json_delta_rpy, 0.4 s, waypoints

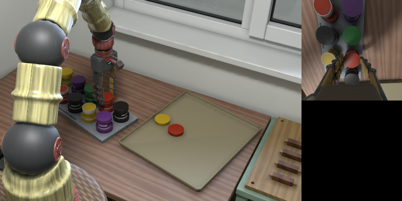R 560 389 84, -1 -1 -100, 100 8 -1, 57. Base. Camera -318 -706 1117, 57 56 -60, 71 -70 2

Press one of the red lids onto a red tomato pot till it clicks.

{"arm": {"position": {"x": -6.8, "y": -4.9, "z": -26.0}, "grip": 0.36}, "base": {"forward": 0.0, "left": 0.1, "turn_left": 0.0}}
